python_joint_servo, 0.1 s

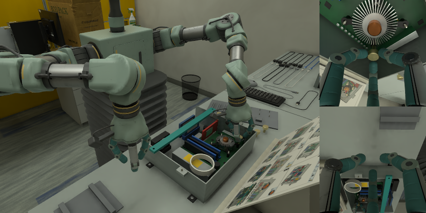R joints 115 51 -109 100 -109 106 42, 491 -303 187, 0 0 -100, -87 49 0, 32, tips 0 -24 147, 21 12 147, -21 12 147. L joints 108 17 -127 87 -103 75 -148, 586 133 70, 17 13 -98, -96 22 -14, 24, tips 0 21 146, 16 -10 145, -18 -9 148. Torso joints 310. Base. Camera 833 -525 587, -62 59 -51, 70 72 -2
right.servo_j([2.010, 0.893, -1.909, 1.753, -1.895, 1.854, 0.732])
right.gripper.move(0.032)
right.move_thumb(0.000, -0.024, 0.147)
right.move_index(0.021, 0.012, 0.147)
right.move_middle(-0.021, 0.012, 0.147)
left.servo_j([1.890, 0.299, -2.210, 1.511, -1.802, 1.303, -2.590])
left.gripper.move(0.024)
left.move_thumb(0.000, 0.021, 0.146)
left.move_index(0.016, -0.010, 0.145)
left.move_middle(-0.018, -0.009, 0.148)
torso.move(0.310)
base.move(0.000, 0.000, 0.000)

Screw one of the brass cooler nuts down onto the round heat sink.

left.servo_j([1.874, 0.317, -2.166, 1.513, -1.842, 1.350, -1.974])
left.gripper.move(0.027)
left.move_index(0.018, -0.010, 0.146)
left.move_middle(-0.020, -0.011, 0.147)
